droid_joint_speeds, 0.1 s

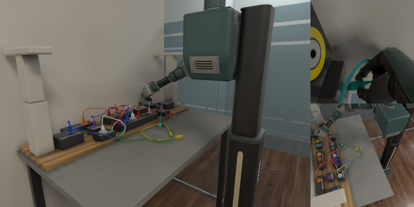R joints 65 34 -97 54 4 -62 57, 710 -405 80, 7 -79 -60, 98 -6 21, 0, tips 7 36 123, 20 58 127, 7 45 63, -10 43 56, -22 42 51. Torso joints 754. Base. Camera -240 706 402, 61 -76 -23, -78 -62 -1

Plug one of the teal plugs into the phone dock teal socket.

[0.00, 0.00, 0.00, 0.01, 0.00, -0.01, 0.00, 1.00, -0.005, -0.030, 0.015, -0.005, 0.028, 0.018, 0.000, 0.000, 0.000, 0.000, 0.000, 0.000, 0.000, 0.000, 0.000, 0.000, 0.000, 0.000, 0.00]
